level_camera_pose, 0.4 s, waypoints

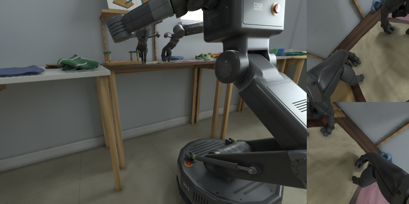R 103 53 1184, -2 100 3, -59 -3 80, 35, tips 14 22 124, 24 72 125, 6 72 125, -10 40 66, -21 39 60. L -67 52 1106, 0 100 3, 21 3 -98, 35, tips 15 -22 124, 24 -72 126, 6 -72 125, -10 -40 66, -21 -40 59. Base. Camera 848, -1 32 95, 100 3 0
R526513546498600503441497580035t500500500i500500500m500500500r500500500l500500500 L483513526500600503521503402035t500500500i500500500m500500500r500500500l500500500 B500500500

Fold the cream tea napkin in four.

R526514546498600503441497580026t501505501i500496500m500495500r500500499l501500499 L483514526500600503521503402025t500495500i500506500m500505500l499500500
